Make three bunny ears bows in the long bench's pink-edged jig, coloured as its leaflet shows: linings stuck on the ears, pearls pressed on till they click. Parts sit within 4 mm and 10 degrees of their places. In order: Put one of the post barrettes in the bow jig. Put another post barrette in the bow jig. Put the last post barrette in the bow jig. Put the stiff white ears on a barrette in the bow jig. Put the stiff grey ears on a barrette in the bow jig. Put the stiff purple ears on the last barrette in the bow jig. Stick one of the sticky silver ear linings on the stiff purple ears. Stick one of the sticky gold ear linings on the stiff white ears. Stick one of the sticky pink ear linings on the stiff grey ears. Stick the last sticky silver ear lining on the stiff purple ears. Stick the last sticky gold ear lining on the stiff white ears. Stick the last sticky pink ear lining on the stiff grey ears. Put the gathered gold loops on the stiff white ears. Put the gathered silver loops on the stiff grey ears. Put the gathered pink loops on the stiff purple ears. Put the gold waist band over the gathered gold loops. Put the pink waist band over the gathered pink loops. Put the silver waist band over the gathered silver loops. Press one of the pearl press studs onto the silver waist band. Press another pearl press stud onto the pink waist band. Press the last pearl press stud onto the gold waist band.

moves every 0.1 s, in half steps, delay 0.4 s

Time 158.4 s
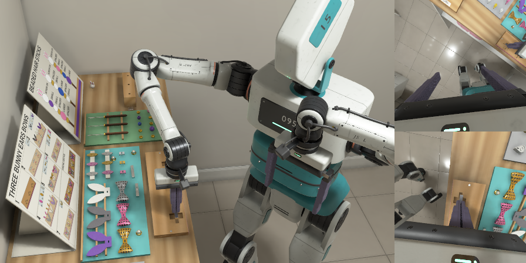C540 R493799502500600500401500483002e465701565 L568723452500600500423500563128e638668429

R499506499500502500500
R499510499
R499512499
R500512500
R500514500
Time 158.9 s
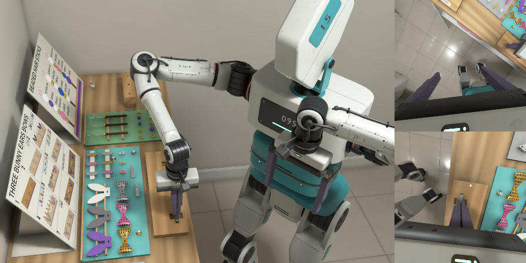C540 R493801502500600500401500483002e465702565 L568723452500600500423500563128e638668429

R500512500
R500506500
R500502500
hold
hold
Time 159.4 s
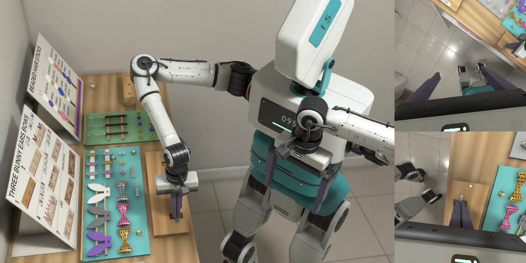C540 R493804502500600500401500484002e465704563 L568723452500600500423500563128e638668429

R500502500500500500514
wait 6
R500500500
hold
hold
R500478500
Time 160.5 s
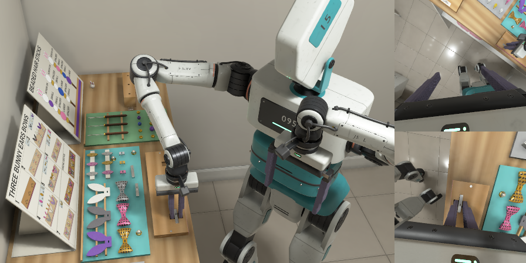C540 R493805502500600500401500484016e465704563 L568723452500600500423500563128e638668429

R494460506500500500503
R468462525e501482548
R443474545
R428486558e504520598
R421496563
R419502564
R421502563
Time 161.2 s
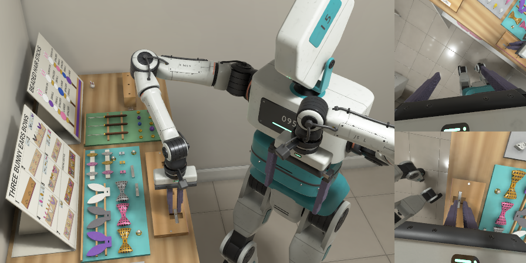C540 R488798506500600500401500484016e465702574 L568723452500600500423500563128e638668429

R428500558
R437500548
R453502535
R469504523
R486506512
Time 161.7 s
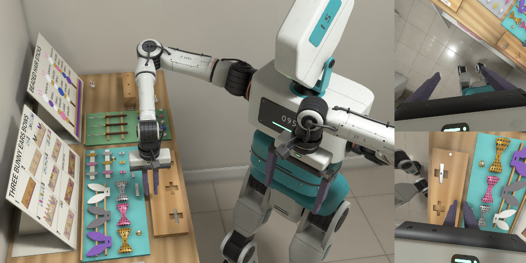C540 R469797521500600499401500484019e468707593 L568723452500600500423500563128e638668429

R494508503
hold
R500502500500498500500
hold
hold
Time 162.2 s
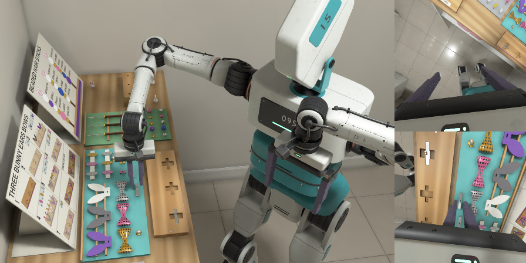C540 R458798530500600500401500484019e471710601 L568723452500600500423500563128e638668429

R501514501
R501528501
R501530501500502500500
R501524501
R500514500
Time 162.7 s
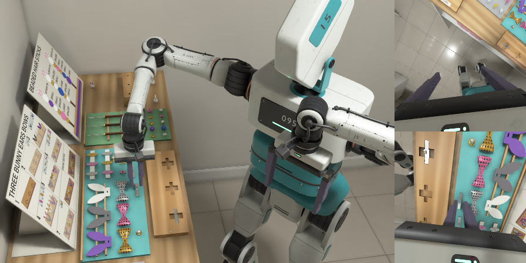C540 R458798530500600500401500483019e471710601 L568723452500600500423500563128e638668429

hold
hold
R500500500500500500481
hold
hold
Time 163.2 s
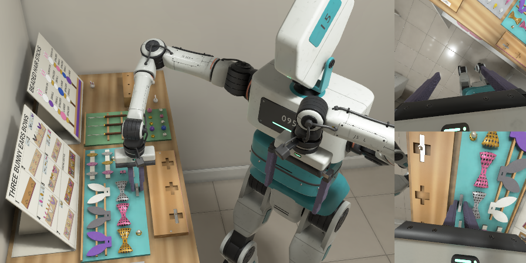C540 R458805530500600500401500484019e470711600 L568723452500600500423500563128e638668429

hold
hold
hold
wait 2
R501478499
R507458498
